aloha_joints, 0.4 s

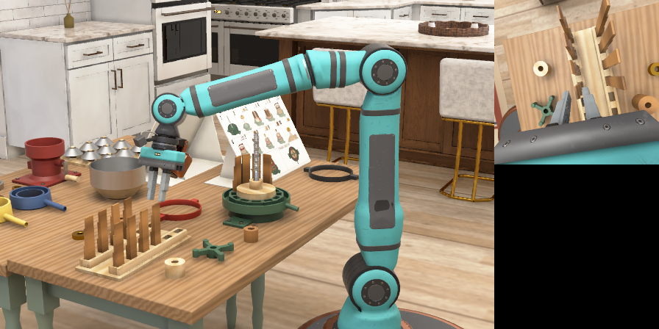R joints -25 -4 110 18 66 115, 562 298 160, 3 32 -95, 99 -12 -1, 23. Camera -358 1987 798, 35 -89 -28, -93 -37 0
[-0.428, -0.075, 1.917, 0.312, 1.145, 2.012, 0.21]

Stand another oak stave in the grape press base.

[-0.426, -0.073, 1.957, 0.318, 1.094, 2.001, 0.21]
